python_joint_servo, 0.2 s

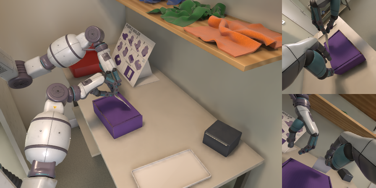R joints 19 14 -58 123 -53 -66 58, 527 117 195, 70 6 -71, 71 6 70, 0, tips 22 46 152, 30 62 154, 6 63 154. L joints 26 33 -6 110 68 -92 -63, 578 256 150, 18 2 -98, -9 100 1, 30, tips 21 -33 153, 30 -83 155, 6 -83 155. Torso joints 549. Base. Camera 264 -706 779, 36 73 -58, 89 -45 -1
right.servo_j([0.330, 0.237, -1.005, 2.153, -0.921, -1.159, 1.013])
right.gripper.move(0.000)
right.move_thumb(0.022, 0.046, 0.152)
right.move_index(0.030, 0.062, 0.154)
right.move_middle(0.006, 0.063, 0.154)
left.servo_j([0.447, 0.580, -0.109, 1.918, 1.187, -1.601, -1.096])
left.gripper.move(0.030)
left.move_thumb(0.021, -0.033, 0.153)
left.move_index(0.030, -0.083, 0.155)
left.move_middle(0.006, -0.083, 0.155)
torso.move(0.549)
base.move(0.000, 0.000, 0.000)

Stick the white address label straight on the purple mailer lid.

right.servo_j([0.329, 0.237, -1.005, 2.152, -0.924, -1.157, 1.016])
right.move_thumb(0.022, 0.054, 0.150)
right.move_index(0.030, 0.056, 0.152)
right.move_middle(0.006, 0.059, 0.152)
left.gripper.move(0.031)
